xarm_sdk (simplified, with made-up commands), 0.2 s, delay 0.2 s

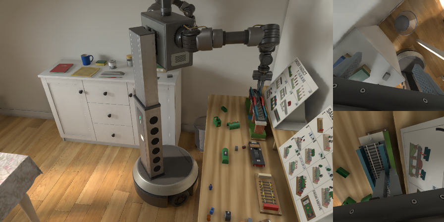R 546 -342 967, 0 0 -100, 80 -60 0, 7. L 481 440 1060, 0 0 -100, 0 -100 0, 110. Base. Camera -602 -1329 1716, 36 76 -54, 89 -45 -3
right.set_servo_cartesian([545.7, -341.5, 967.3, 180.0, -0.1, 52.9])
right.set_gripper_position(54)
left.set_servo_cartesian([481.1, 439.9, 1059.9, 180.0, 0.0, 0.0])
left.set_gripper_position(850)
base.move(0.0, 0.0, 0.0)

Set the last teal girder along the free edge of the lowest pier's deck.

right.set_servo_cartesian([546.0, -340.6, 950.9, 180.0, -0.1, 52.9])
right.set_gripper_position(0)
left.set_servo_cartesian([481.4, 440.0, 1059.7, 180.0, 0.0, 0.0])
